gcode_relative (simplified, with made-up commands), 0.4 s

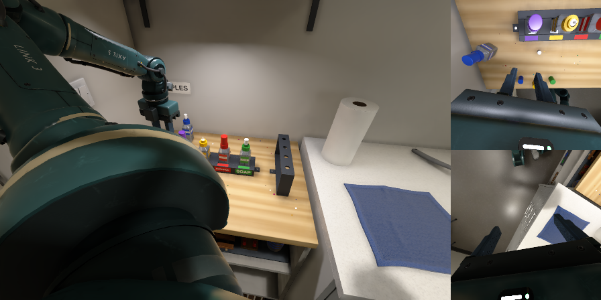R 401 -111 1240, 0 0 -100, 0 100 0, 110. L 169 632 1065, 0 1 -100, 58 -81 -1, 36. Base. Head 60 38. Camera 72 75 1418, 40 68 -61, 87 -50 0

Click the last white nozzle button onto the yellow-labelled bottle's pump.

M100 (base) -1.6 -48.4 3.6
